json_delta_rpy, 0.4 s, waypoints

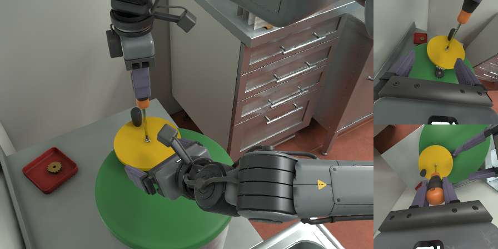R 357 32 453, 0 0 -100, 42 91 0, 33. L 398 126 353, 2 -86 -52, -100 -3 1, 94. Base. Camera 619 501 920, -42 -53 -74, -78 62 0

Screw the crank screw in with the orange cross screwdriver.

{"right": {"position": {"x": -1.1, "y": -0.4, "z": 0.2}, "rotation": {"roll": 0.1, "pitch": 0.0, "yaw": 5.4}, "grip": 0.02}, "left": {"position": {"x": -0.1, "y": -0.2, "z": 0.0}, "rotation": {"roll": 0.3, "pitch": -0.3, "yaw": 0.7}}, "base": {"forward": 0.0, "left": 0.5, "turn_left": 0.0}}
